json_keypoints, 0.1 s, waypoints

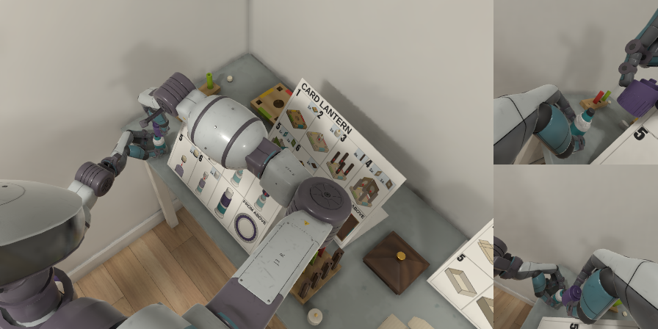R 576 318 187, 1 1 -100, 32 95 1, 18, tips 22 31 153, 23 83 155, 9 56 79. L 581 363 33, 71 -49 -50, -57 -82 -1, 15, tips 23 -34 153, 24 -83 155, 9 -56 79. Base. Camera 74 -327 1191, 44 29 -85, 55 -83 0
{"right": {"points": [575.2, 317.0, 306.6, 569.9, 300.2, 186.4, 582.1, 336.2, 186.8], "thumb": [22.1, 31.5, 153.0], "index": [22.9, 83.3, 154.6], "middle": [8.7, 56.2, 79.0]}, "left": {"points": [495.1, 422.3, 93.8, 570.5, 349.1, 33.3, 590.5, 377.9, 33.5], "thumb": [22.6, -34.0, 152.8], "index": [23.8, -83.0, 154.6], "middle": [8.5, -56.0, 78.6]}, "base": [0.0, 0.0, 0.000]}

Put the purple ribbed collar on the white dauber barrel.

{"right": {"points": [584.7, 353.5, 272.6, 582.5, 345.4, 152.4, 589.7, 366.8, 152.9], "thumb": [22.9, 44.3, 149.9], "index": [24.8, 70.2, 151.5], "middle": [8.7, 55.6, 78.9]}, "left": {"points": [495.4, 422.5, 92.2, 575.3, 355.0, 32.5, 586.7, 371.5, 32.5], "thumb": [24.1, -58.0, 145.6], "index": [26.9, -59.2, 147.3], "middle": [8.6, -55.2, 79.2]}, "base": [0.6, 0.6, 0.000]}
